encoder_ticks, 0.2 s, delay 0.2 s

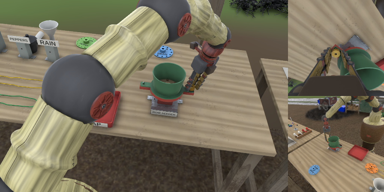R joints 38 48 19 58 14 52 97, 671 -436 115, 17 12 -98, -58 81 0, 36. Torso joints 287. Camera -123 -202 829, 71 -3 -71, 2 -100 5
2484,2595,2266,2709,2213,2638,3156,36,287

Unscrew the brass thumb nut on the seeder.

2485,2609,2258,2692,2210,2662,3090,26,287
